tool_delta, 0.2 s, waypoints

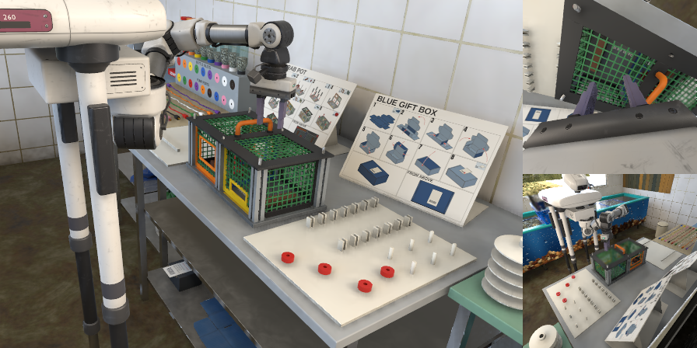R 47 360 1153, 0 100 1, -92 -1 39, 47. Base. Camera 1405, 3 41 91, 100 -6 0

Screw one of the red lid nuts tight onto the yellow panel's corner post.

R534466515500501469500 B500500500
